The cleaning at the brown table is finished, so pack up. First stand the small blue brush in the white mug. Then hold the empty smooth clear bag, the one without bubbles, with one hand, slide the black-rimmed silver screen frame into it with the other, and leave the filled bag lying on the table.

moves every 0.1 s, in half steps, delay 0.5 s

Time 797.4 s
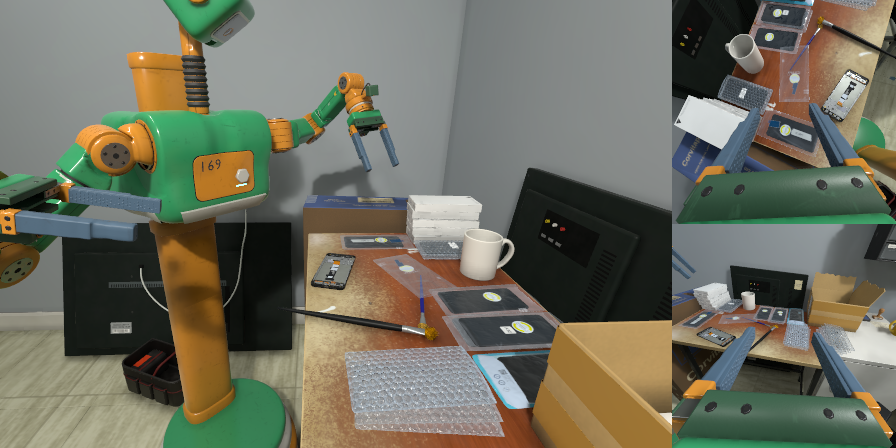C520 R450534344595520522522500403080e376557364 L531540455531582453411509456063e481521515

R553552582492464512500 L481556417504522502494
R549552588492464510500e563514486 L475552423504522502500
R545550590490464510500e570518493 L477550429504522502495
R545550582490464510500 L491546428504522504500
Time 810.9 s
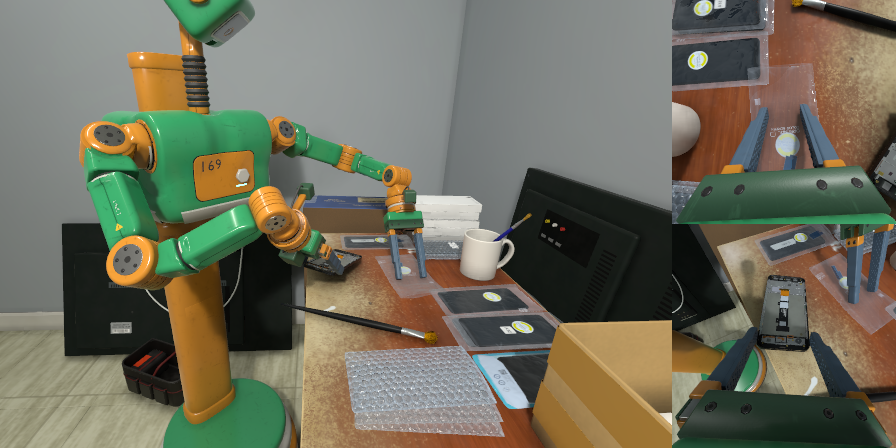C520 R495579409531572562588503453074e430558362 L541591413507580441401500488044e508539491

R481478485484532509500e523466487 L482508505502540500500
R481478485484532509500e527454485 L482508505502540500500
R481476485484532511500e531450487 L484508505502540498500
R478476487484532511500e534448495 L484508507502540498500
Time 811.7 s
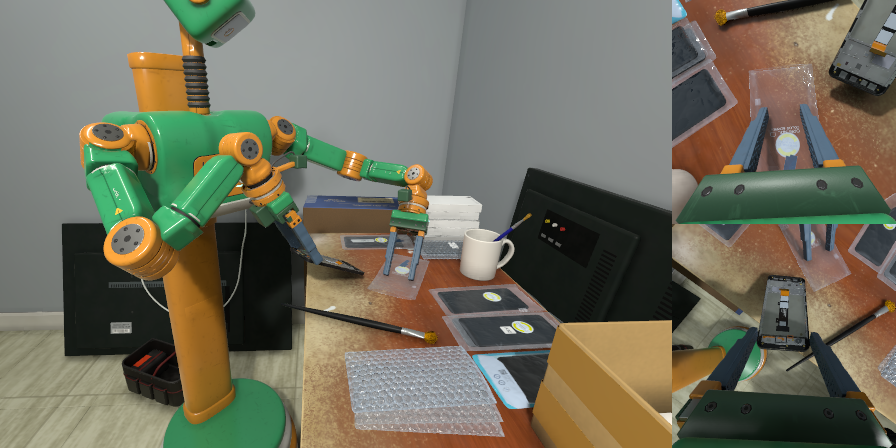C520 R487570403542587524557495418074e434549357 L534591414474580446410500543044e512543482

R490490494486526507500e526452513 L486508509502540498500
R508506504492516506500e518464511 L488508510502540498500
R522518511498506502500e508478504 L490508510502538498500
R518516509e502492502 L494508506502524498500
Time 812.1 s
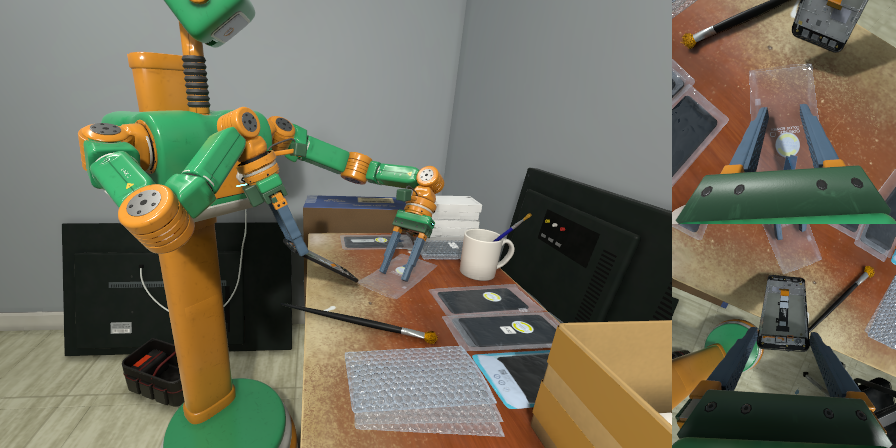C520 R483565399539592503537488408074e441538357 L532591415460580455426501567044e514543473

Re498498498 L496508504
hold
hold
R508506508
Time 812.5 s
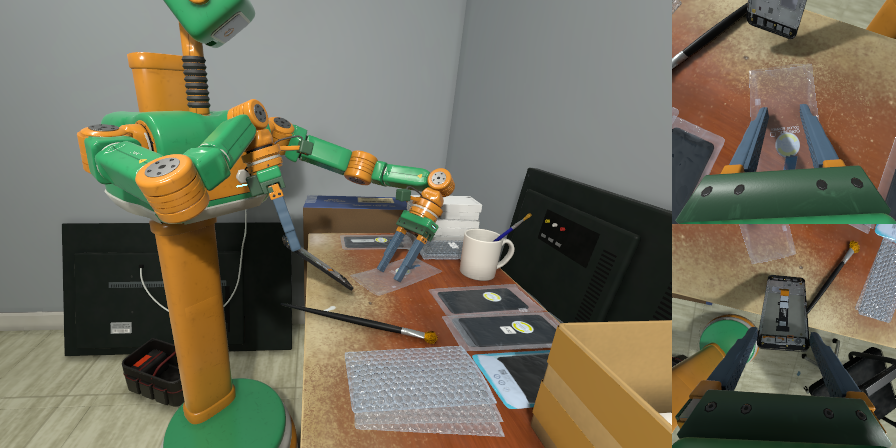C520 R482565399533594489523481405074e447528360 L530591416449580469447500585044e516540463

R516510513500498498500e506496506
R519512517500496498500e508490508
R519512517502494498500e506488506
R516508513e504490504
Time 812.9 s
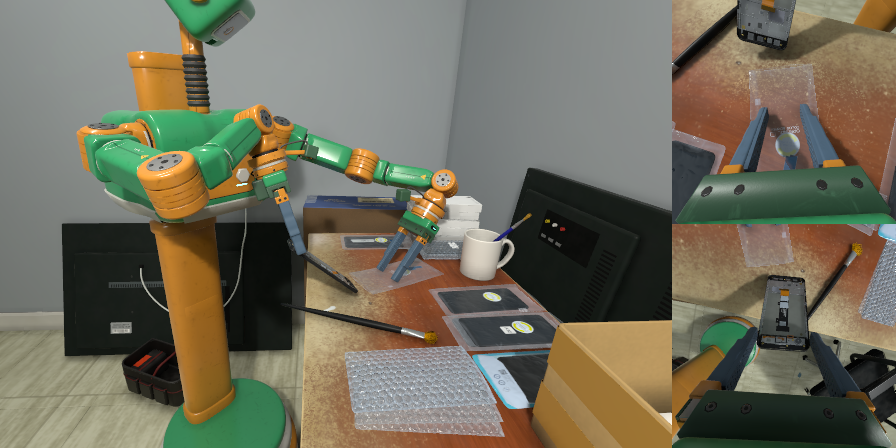C520 R484566400534594490523481405074e447527360 L529591417447580472454500589044e517538459

R512502508e504486504
R510500508e504486504
R510500508e504486504
R506496508e504486504
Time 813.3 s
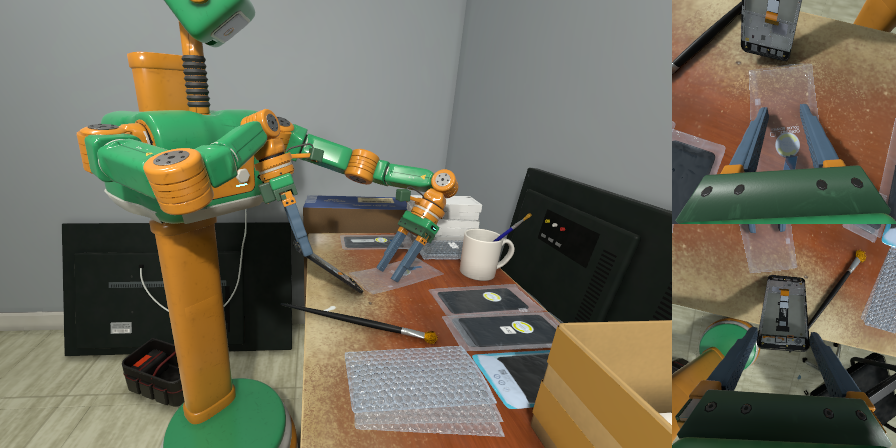C520 R487569402534593490525481405074e448526362 L529591417447581473454500589044e517539459

R504492506e504486506
R502492504e502486504
Re500494500
hold
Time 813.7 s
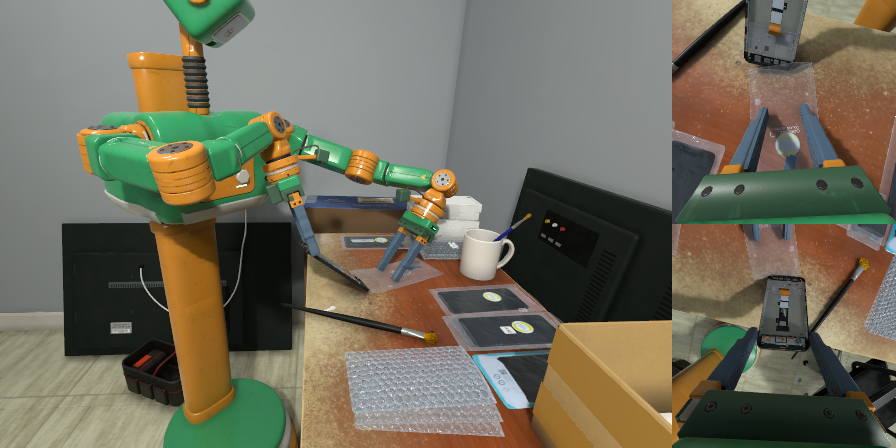C520 R490569404534593491526482405074e449523363 L529591417447581473454500589044e517539459

hold
R494508504508504496500
R490516510516506491500
R488518510518506489500
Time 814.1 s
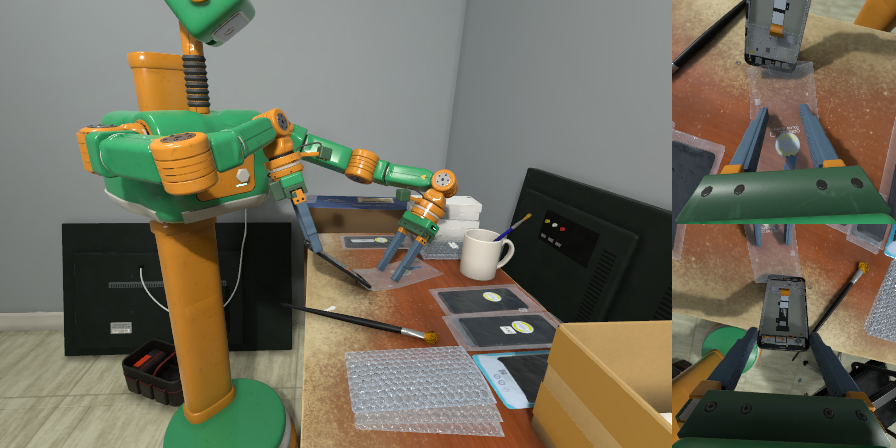C520 R490568405534593491526481405074e450520364 L529591417447580473454500589044e517539459

R490518508516504491500
R494518500514498491500
R498518494510490488500
R502518490507488486500
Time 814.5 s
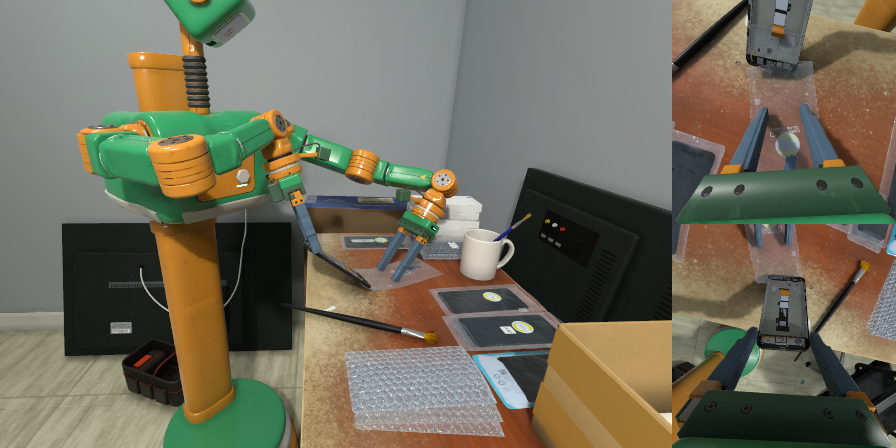C520 R490569406536593494524485404074e449521363 L529591417447580473454500589044e517539459

R504518490507486486500
R506516490506486488500
R508516488506486488500
R508516488506488488500
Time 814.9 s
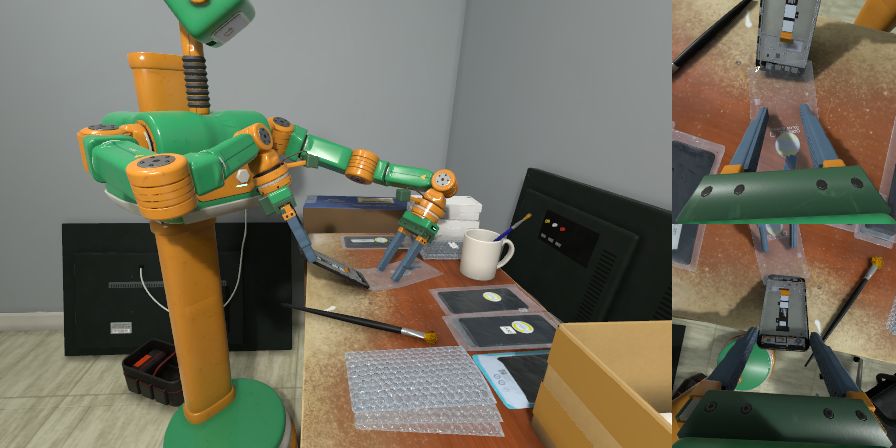C520 R488573407543590506523495403074e445527357 L529591417447580473454500589044e517539459

R507516486506488488500
R506518488506490488500
R506520490507492486500
R504520490507494486500
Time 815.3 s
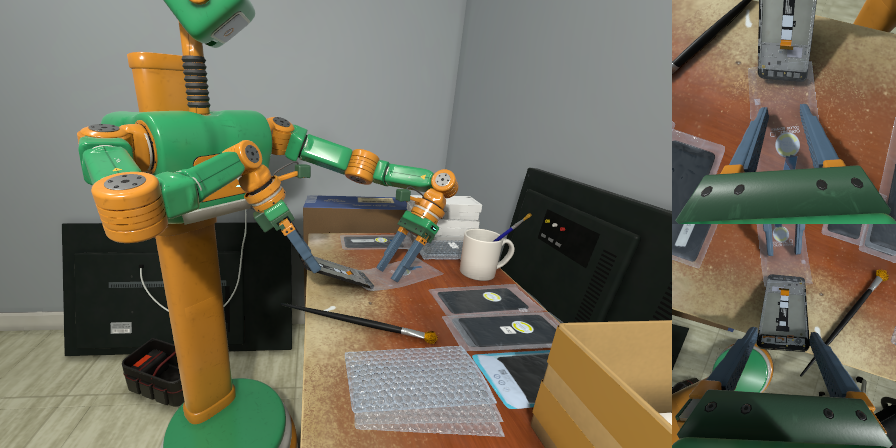C520 R489576405550585515533498406074e437532351 L529591417447580473454500589044e517539459

R504520490507496486500
R504520492506496488500
R502522492506496488500
R502522492506496488500
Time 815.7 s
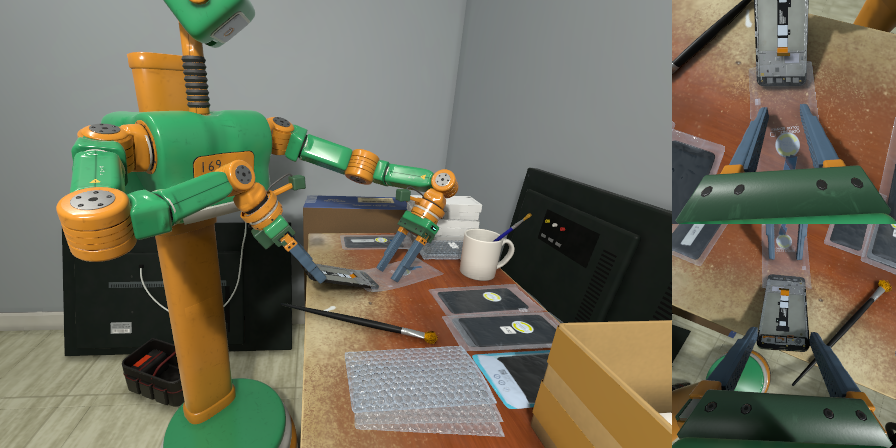C520 R491580403556579524540500409074e428536347 L529591417447581473454500589044e517539459

R504522492507496486500
R504520492506496488500
R502520492504496488500
R500514494502498492500
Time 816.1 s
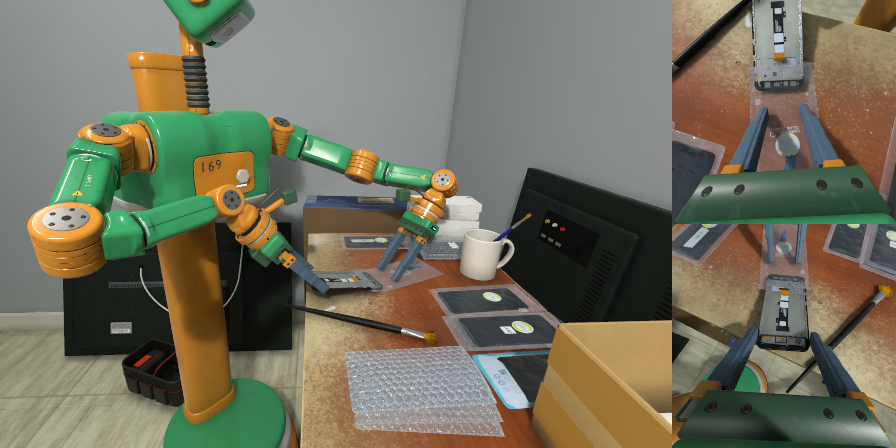C520 R492583401563571531544501410074e420541345 L529591417447581473454500589044e517539459

hold
hold
hold
hold
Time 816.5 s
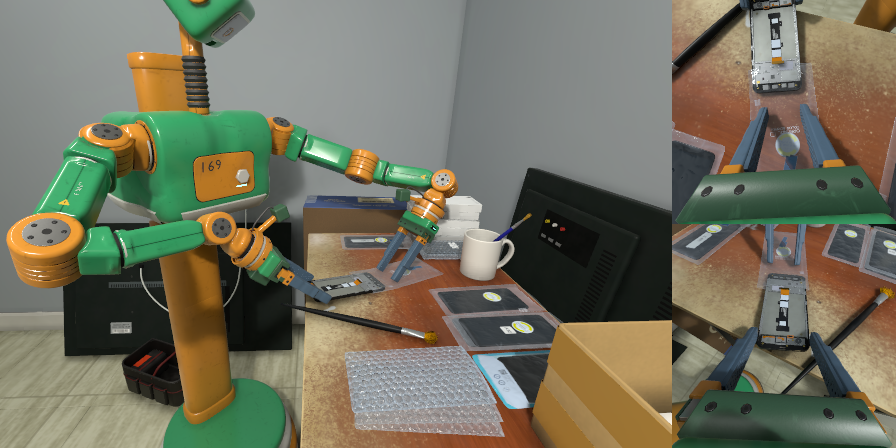C520 R493587400568563537547501412074e413545345 L529591417447581473454500589044e517539459

R498502504
R496504510 L498504502
R496504510 L498488502
L494470498500500498510
L476466487
L455476478500500500516
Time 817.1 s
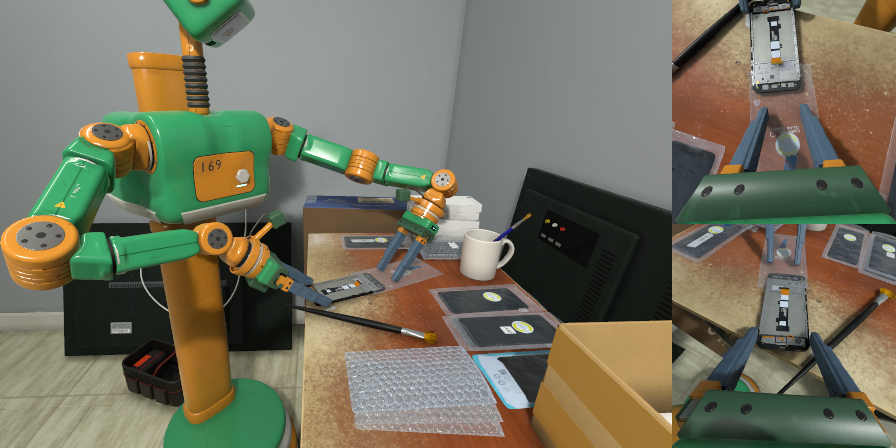C520 R493588399570561539548501412074e411546345 L529591417447581473454500589044e517539459

L443488472
L445496470
L461506478
L476516489
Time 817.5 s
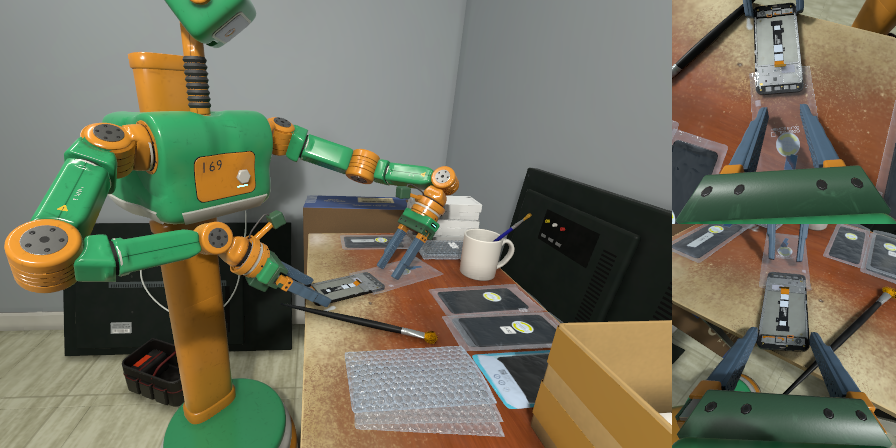C520 R493589400570561538547501412074e410547346 L529589416448581473454500589047e517539461

L490524496
L496526500
L498516500500498500500
hold
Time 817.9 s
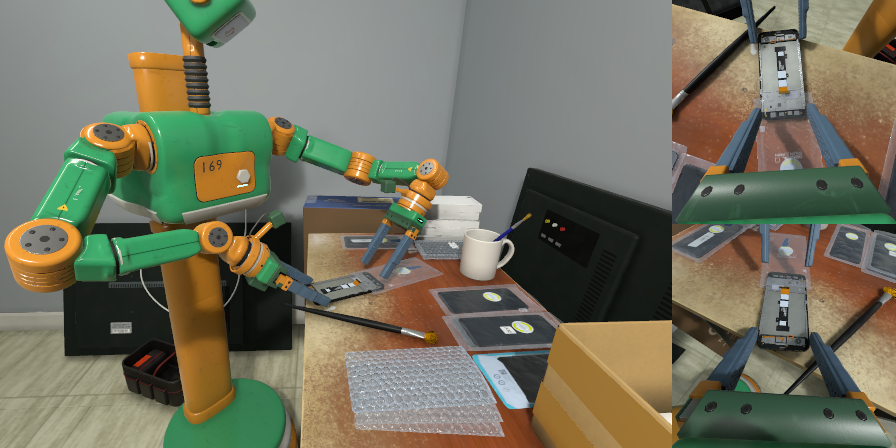C520 R493589400570561538548501412074e410547346 L519586411448581473454500589063e516541465

hold
L498508500500500498492
hold
hold
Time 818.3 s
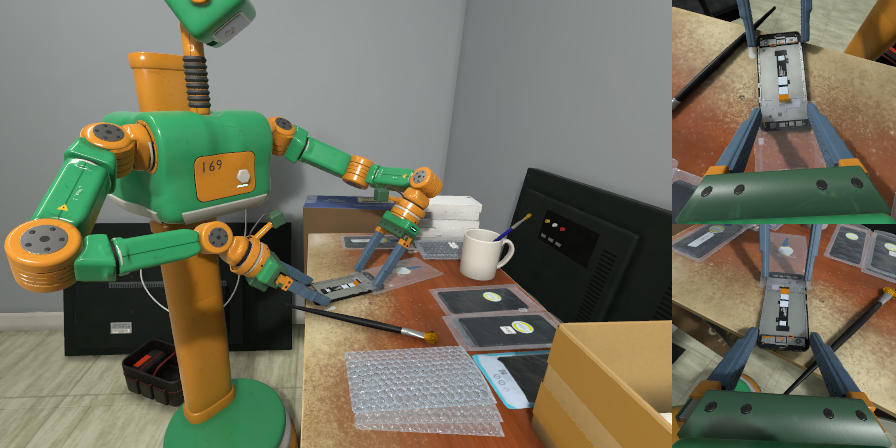C520 R493589400570561538548501412074e410547346 L517589410448581473454500589063e515544465

hold
hold
hold
hold
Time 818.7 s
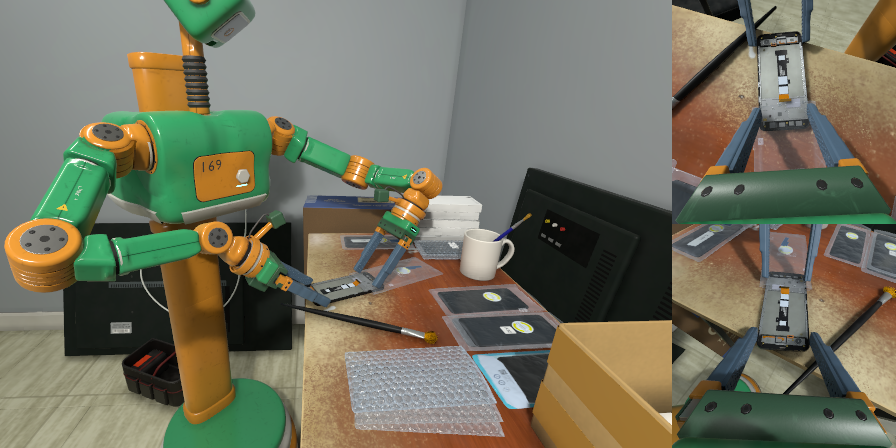C520 R493589400570561538548501412074e411547346 L516590410448581473453500588062e515544465

R498500500
hold
R496502500
R496502500500498500500
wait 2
L498506502502500500496
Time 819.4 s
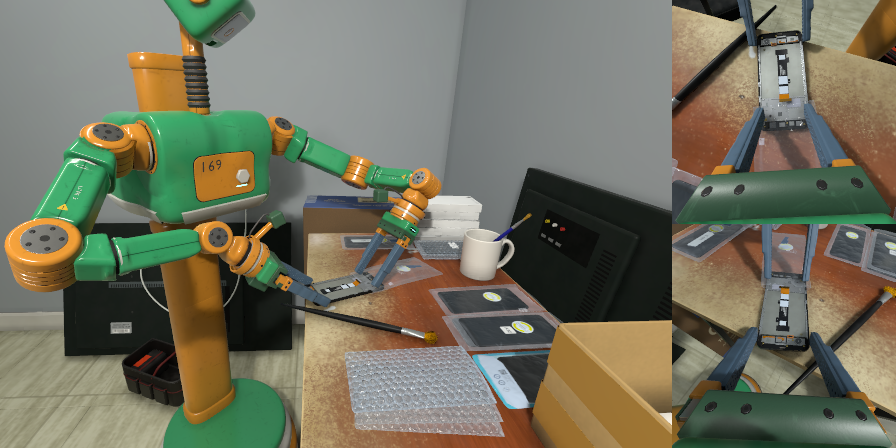C520 R493589400570561538547501412074e411547346 L516590409448581472453501588055e515544466

L498508502
hold
L500508502
hold
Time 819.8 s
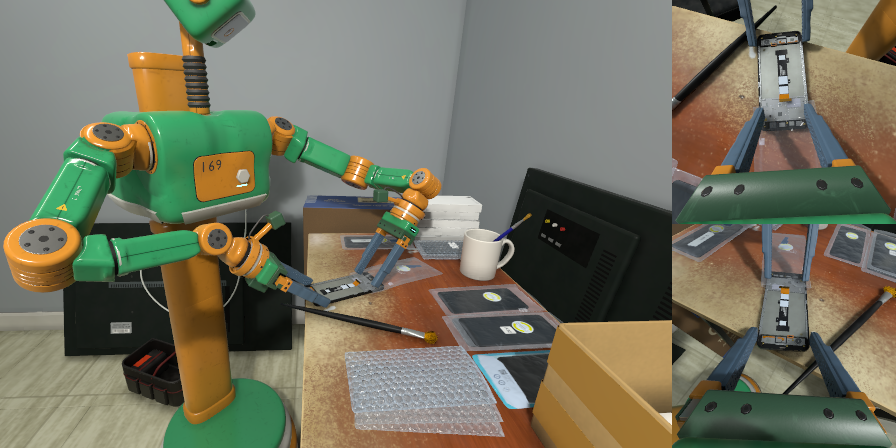C520 R493589400570560538548501412074e410547346 L516590409448581472453501588055e515544466

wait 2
R502498502
R504500504
R508502506500500498500
R514504509502500494500
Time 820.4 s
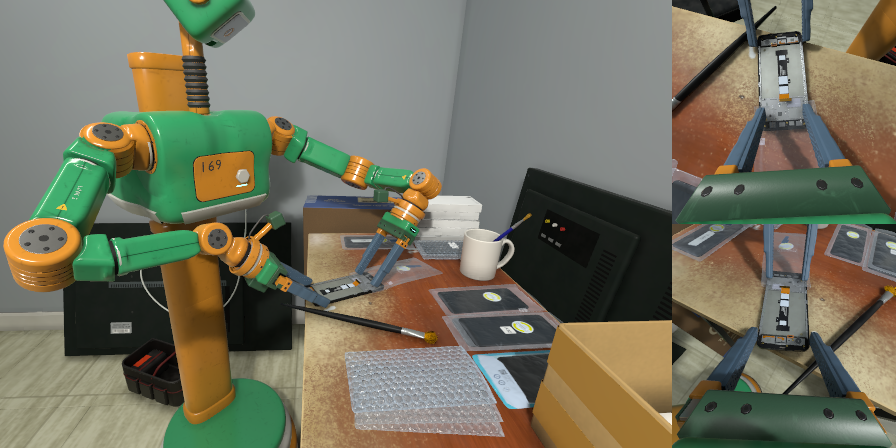C520 R492589400569561539548501412074e410547346 L516590409448580472453501588051e515544465

R520508511502500494500
R522508513504500492500 L496510500
R516510511
hold
hold
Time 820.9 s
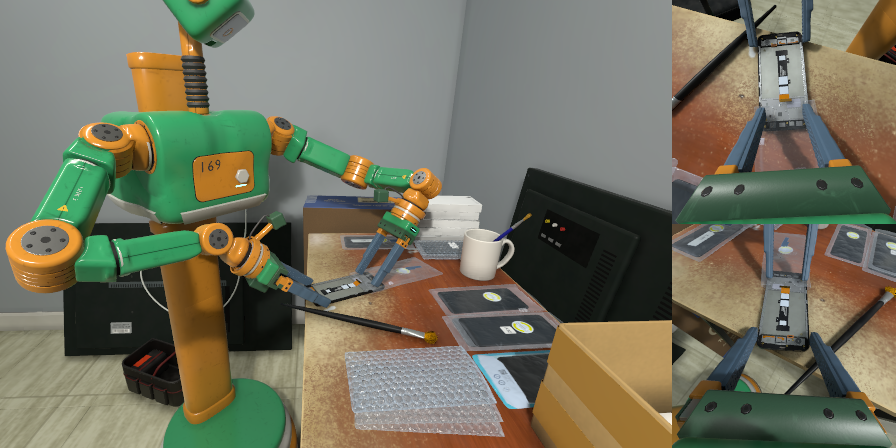C520 R493590401570561538548501412074e411547346 L517590410448581472453501588051e515544465

hold
R524508513500500502500 L500508500
R535506519500500504500 L500506500
R543506522e544504514
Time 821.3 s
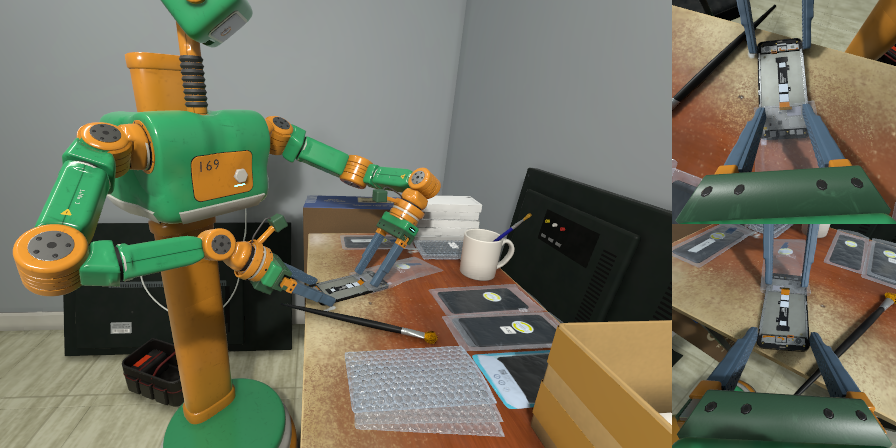C520 R495590402572557540548501412074e412549348 L516590409449581473453500589051e515544465

R539506520e536504513
R535506519e534504513
R535506519 L498504500
R535506519
R535506519
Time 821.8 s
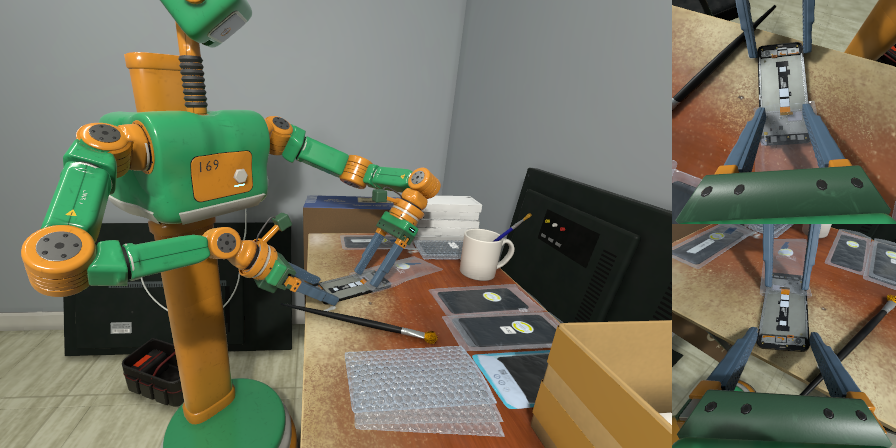C520 R498590403571558540548501412074e415550348 L516590409448581473453500589051e515544465

R533506519
R531506517
R522506513
hold
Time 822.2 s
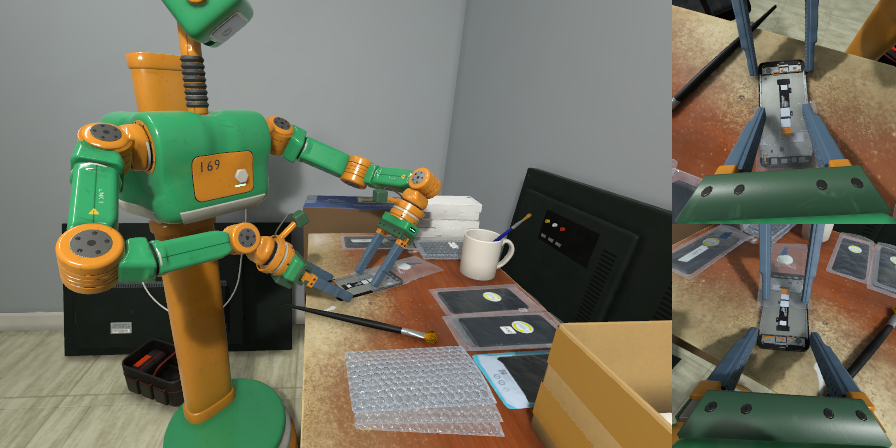C520 R504590407571558539548501412074e422550351 L516590409448581472453500588051e515544465

hold
hold
hold
R502506504502498500510
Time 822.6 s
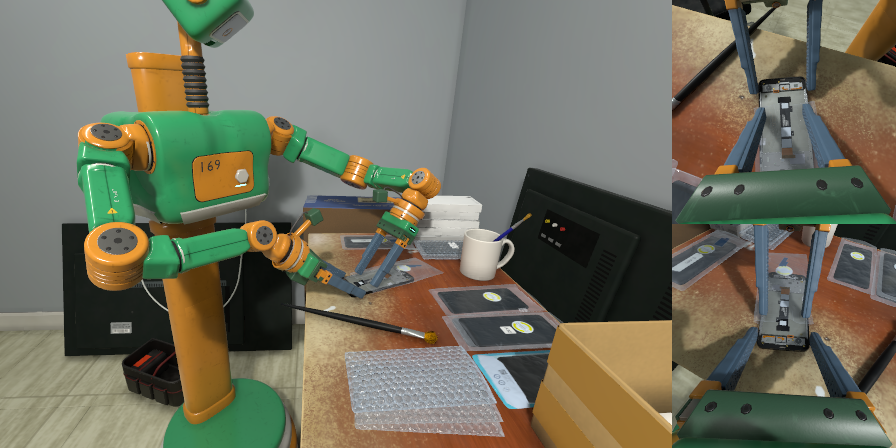C520 R511590410572558539548500412074e428551354 L516590409448581472453501588051e515544465

R500506502 L500506502
R490504494500500500500
R476504487500502500500
R467502481
R465500479
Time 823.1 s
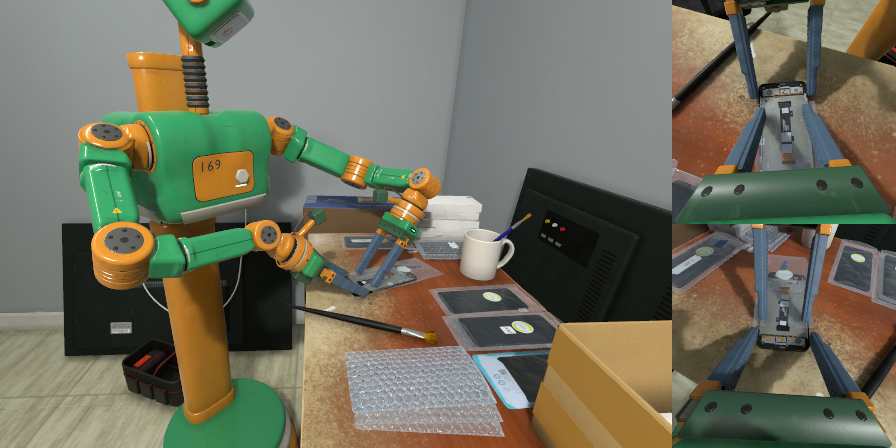C520 R512590410572558539548500412074e429551355 L516590409448581472453501588051e515544465

R475500485498500502500
L498506502
hold
hold
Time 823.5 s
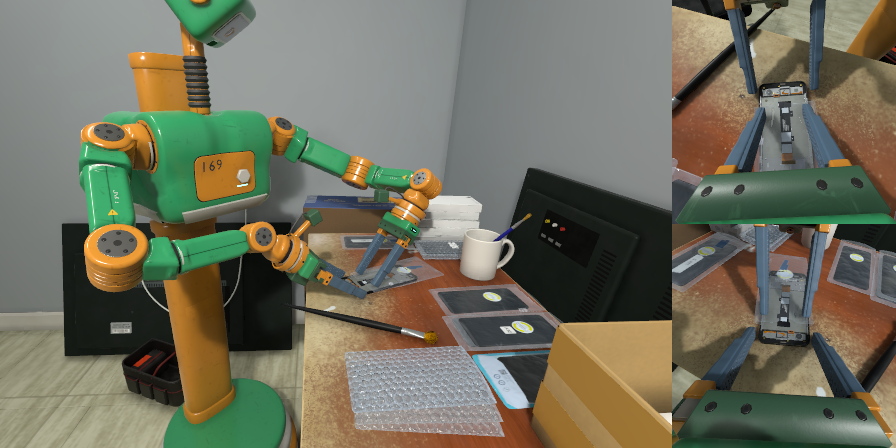C520 R509590409573557539547500412080e426551354 L517590409448580472453501588051e515544465

R498500500
R498500500500500500460
R498500500500502500460
R498500500500502500460
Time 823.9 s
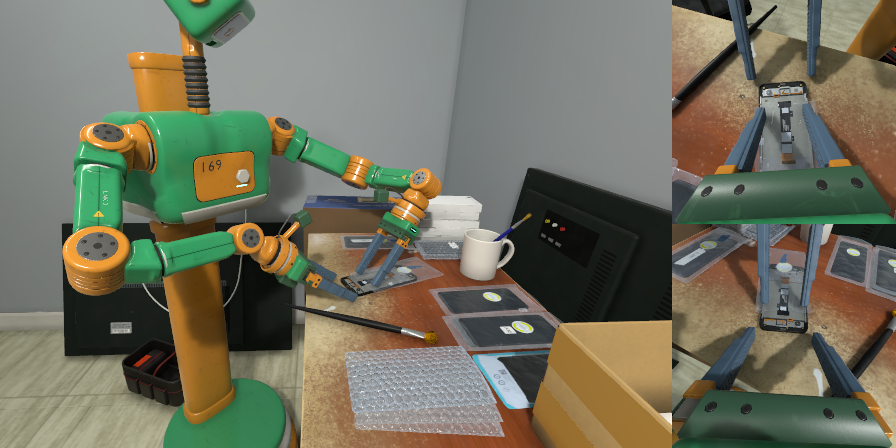C520 R506590407572557539547500412080e422551352 L517590409448581472453501588051e515544465

R500500500500500500466
R500502500
hold
R500500502
R512500506
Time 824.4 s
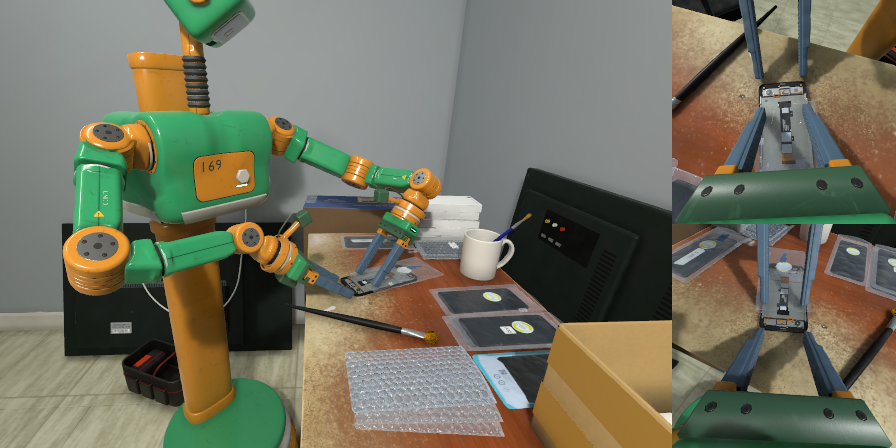C520 R505589407572558538546500411044e422551352 L517590409448581472453501588051e515544465

R524500513
R531500517
R531500517
R533500517e533496517
R533502517e531494517 L496506500
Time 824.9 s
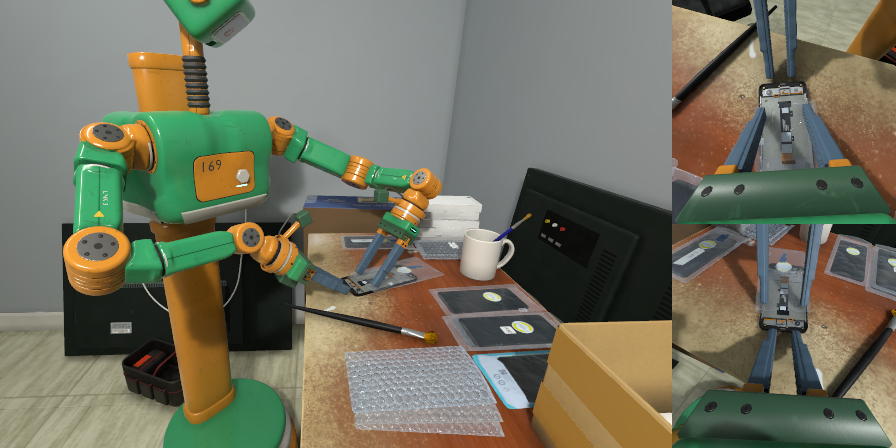C520 R506590407572558538547500411021e422551352 L517590409448581472453501588051e515544465

R533502519e531496519
R531502519
R520502513
R512502506 L496508498
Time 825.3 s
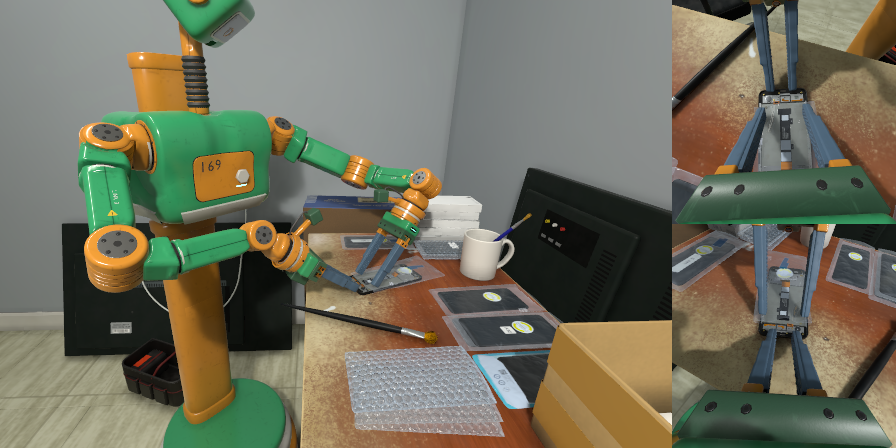C520 R511589410572558538547500412021e428552355 L517590410448581472453501588051e515544465

hold
hold
hold
hold
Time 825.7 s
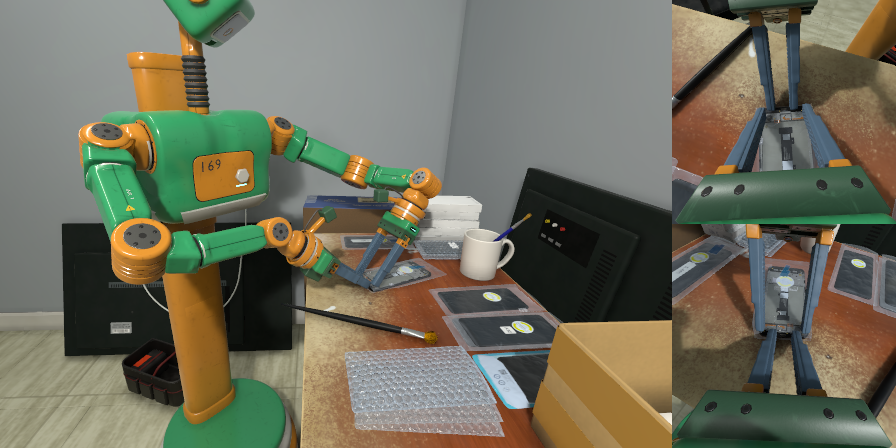C520 R517589413572558538547500412021e434550358 L517590410448581472453500588051e515544465

hold
R482498491
R465490483500500500527 L498504498
R453468476 L498488498
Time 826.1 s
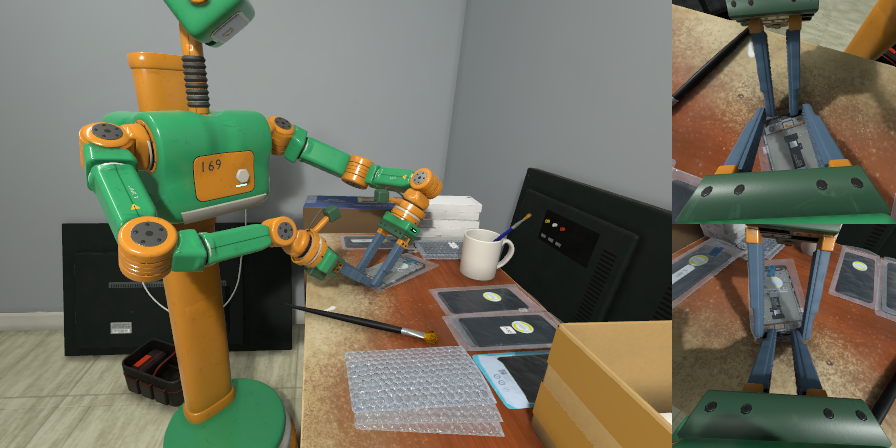C520 R518589414572558538547500412021e435550359 L517590410448581473453499589051e515544465

R449444470500502498540 L500466502498500498511
R445428474500500498532 L506438504
R449426476 L510424508500500498517
R464452487 L514416511500500500500e516450497
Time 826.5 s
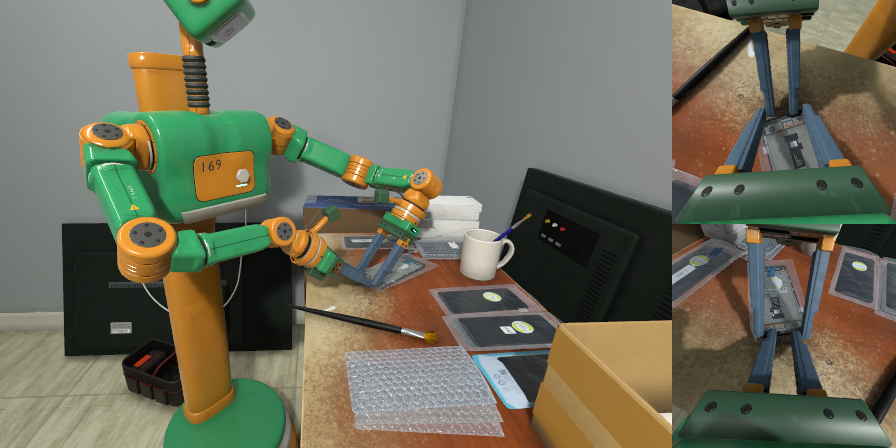C520 R517589413572558538547500412021e434550358 L517590410447581473453499588051e515544465

R484482495 L516420511e514444499
L512448508
hold
hold
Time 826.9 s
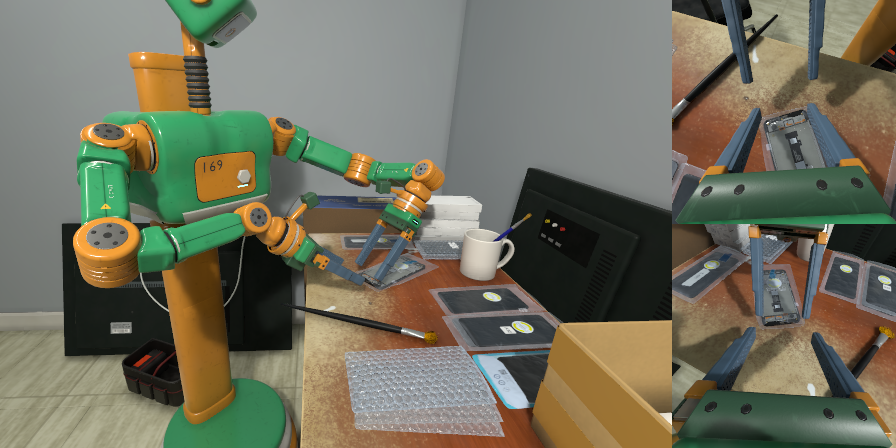C520 R507579408573557538546500411080e425547350 L518583410448581472453500588065e516541466

hold
hold
hold
hold
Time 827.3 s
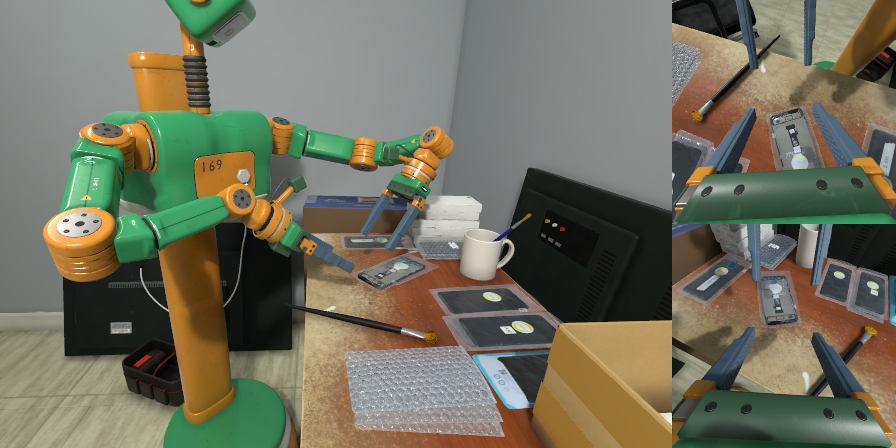C520 R503573406572557538547500412080e422543347 L521568412448581473453500588080e518532466

hold
hold
hold
hold
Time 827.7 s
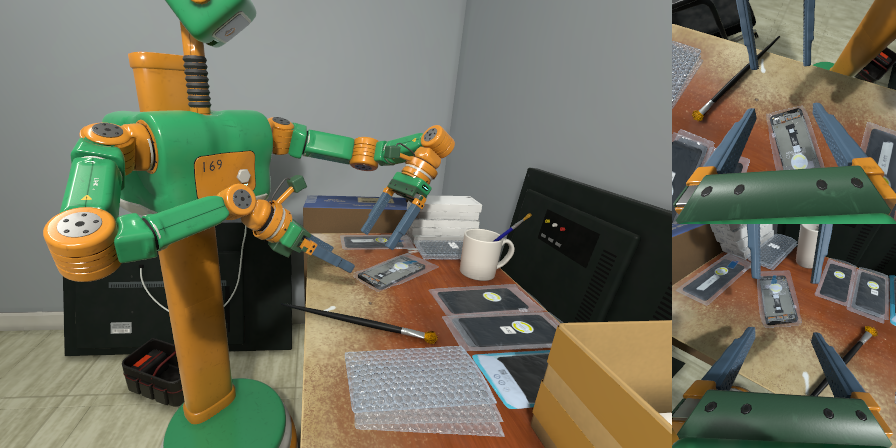C520 R503573406572557538547500412080e422543347 L521568412448581473453500588080e518532465

hold
hold
hold
hold
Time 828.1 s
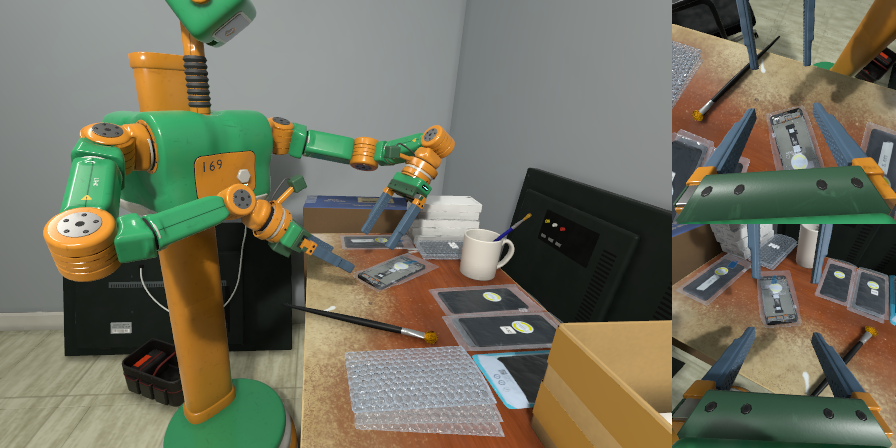C520 R503573406572557538547500412080e422543347 L521568412448581473453500588080e518532465

done
